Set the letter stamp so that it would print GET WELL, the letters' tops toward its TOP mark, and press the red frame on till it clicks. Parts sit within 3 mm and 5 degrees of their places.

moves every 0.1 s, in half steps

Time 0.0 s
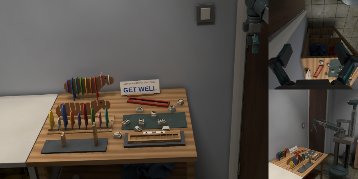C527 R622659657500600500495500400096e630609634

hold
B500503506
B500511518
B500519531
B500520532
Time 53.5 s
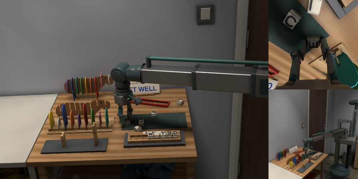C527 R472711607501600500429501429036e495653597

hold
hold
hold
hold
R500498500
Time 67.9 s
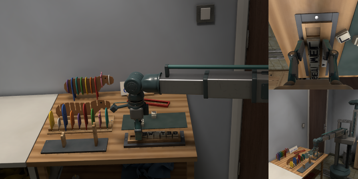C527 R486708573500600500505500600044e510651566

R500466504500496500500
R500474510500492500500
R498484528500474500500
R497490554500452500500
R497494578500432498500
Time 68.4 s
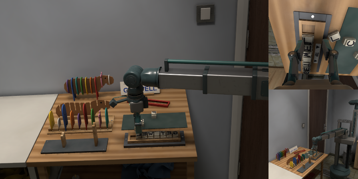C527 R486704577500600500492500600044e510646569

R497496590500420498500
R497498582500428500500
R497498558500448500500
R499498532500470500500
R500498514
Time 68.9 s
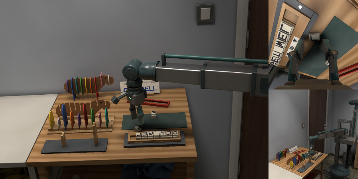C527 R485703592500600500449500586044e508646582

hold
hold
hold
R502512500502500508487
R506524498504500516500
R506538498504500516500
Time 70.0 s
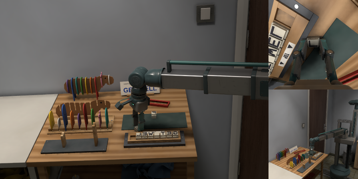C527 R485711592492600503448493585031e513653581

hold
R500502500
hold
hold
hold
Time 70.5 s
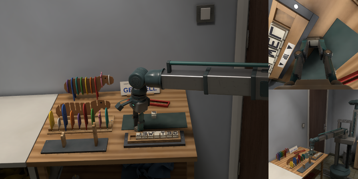C527 R485712592492600503448493585024e513654581

R500500500
R500490500
R500478500
R500460500
R500448498
R498444494500506500500
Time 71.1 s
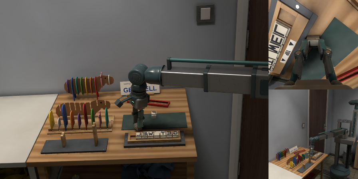C527 R485707592492600503448494585024e513649581

R494452484498516498500
R487464460498538494500
R479478434496560492500
R473488416494574490500
R471494414494578490500
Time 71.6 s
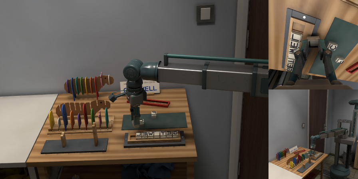C527 R483699583496600502475497597024e509643573

R479500432494562492500
R487508456496542496500
R494520478
R498530492498508500500
R498534498
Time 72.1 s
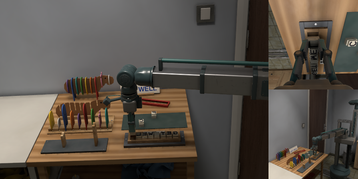C527 R480701573500600500504500600024e504644566

R500530500
R500518500
hold
hold
hold
R500502500
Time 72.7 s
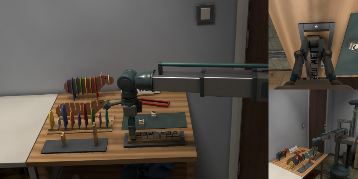C527 R480705573500600500505500600024e504648567

R500506500500502500500
R500510500
R500512500
R500514500
R500516500
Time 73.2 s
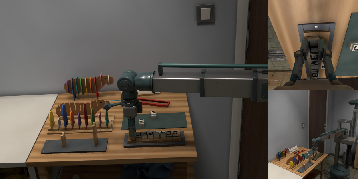C527 R480706573500600500505500600024e504649566

hold
hold
R500512500
R500506500
R500498500
R500492500
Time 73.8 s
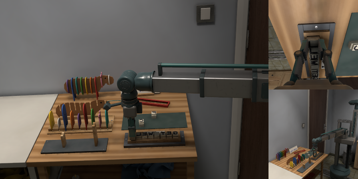C527 R480706573500600500506500600024e503649566

hold
hold
hold
hold
R500502500
R500504500
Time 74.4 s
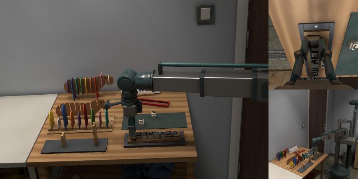C527 R480706573500600500505500600024e504648567

R498510500
R498512500
R500514500
R500514500
hold
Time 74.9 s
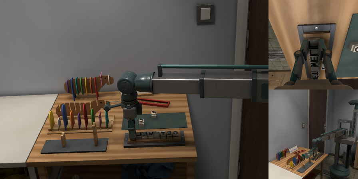C527 R479708573500600500505500600024e503650566

hold
hold
R500504500500500500520
hold
hold
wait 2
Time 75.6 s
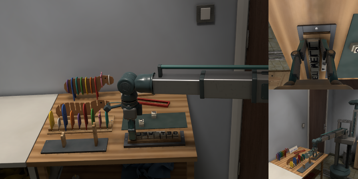C527 R479709573500600500505500600041e504651566

hold
R500496500
R500490500
R500484500
R500478500
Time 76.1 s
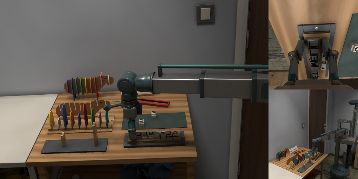C527 R479707573500600500505500600044e504649566

R502478506500500500516
R504480516500502500500
R509486542500504500500
R519492578500508500500
R526494616500512500500
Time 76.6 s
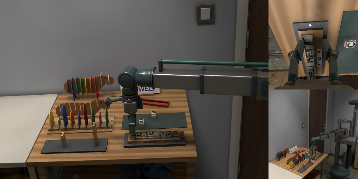C527 R480704577500600500507500600044e505646571

R534496643500516500500
R536498657500518500500
R537500661500518500500
R537500663500518500500
R537500663500518498500
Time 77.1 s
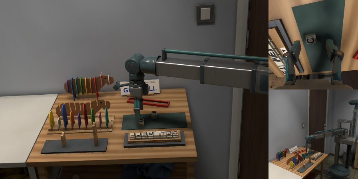C527 R488703611500600500519501598060e510646600

R539500665502518498500
R539500665502518500500
R538500659502518500500
R534502649500516500500
R528504620500512500500
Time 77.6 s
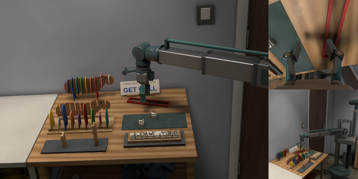C527 R496703644500600500532500595060e516646630

R521506584502508500500
R511506546502506500500
hold
hold
hold
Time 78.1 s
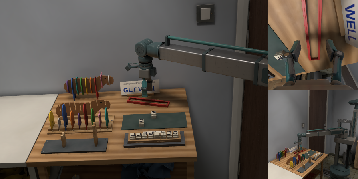C527 R498704655500600500536500593060e518647640

R500500500
hold
R500502500
R500516500500498500500
R500532500
R500548500
R500554500
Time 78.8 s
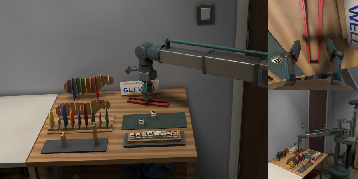C527 R498709655500600500535500594060e518650640

R500548500
R500538500
R500524500
R500516500500500500460
R500508500500500500460
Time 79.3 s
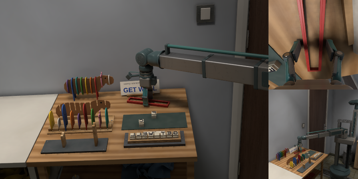C527 R498716655500600500535500594060e518657640

R500502500500500500460
R500500500500500500460
R500500500500500500460
R500500500500500500490
R500498500500500500490
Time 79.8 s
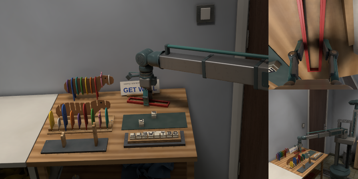C527 R498716655500600500535500594043e518658640

R500488500500500500490
R500476500
R502460500
R502448498
R500444490
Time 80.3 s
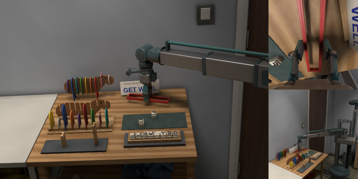C527 R499710655500600500535500594043e518653640

R500448476500498500500
R501462438500494500500
R504476402500488500500
R504486364500484500500
R506492346500482500500
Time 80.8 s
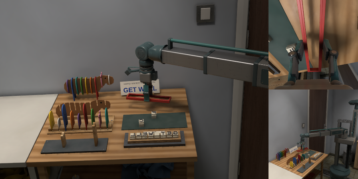C527 R499703642500600500530500595043e519646627

R507496336498482500500
R507498336498482500500
R507498336498482500500
R507498336500482500500
R507500334500482500500
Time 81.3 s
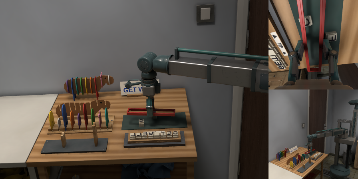C527 R500702604500600501516499599043e522645596

R507500336500484500500
R506502344498484500500
R504502360498486500500
R504502396498488500500
R503504434
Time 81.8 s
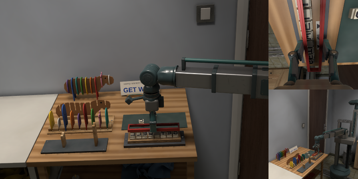C527 R501703575500600501506499600043e525646568

R500512470
R500518488
R500516498
hold
hold
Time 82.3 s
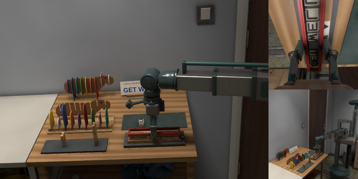C527 R502705572500600500505500600043e525648565

hold
R498504500500498500500
R498510500
R498514500
R498518500500498500500
R500518500
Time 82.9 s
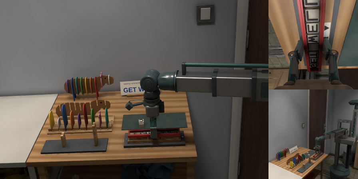C527 R501707572500600500504500600043e525649565

R500518500
R500514500
R500512500
hold
hold
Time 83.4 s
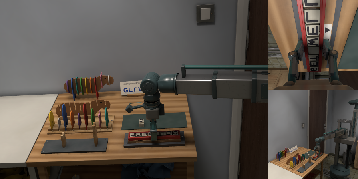C527 R501710572500600500503500600043e525652565

R500510500
R500518500
R500524500
R500528500
R500528500
hold
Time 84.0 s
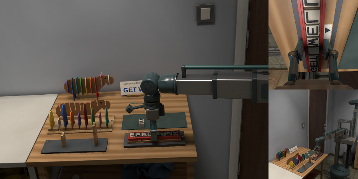C527 R501710572500600500503500600043e525652565

R500516500
R500504500
R500498500
R500494500
R500492500
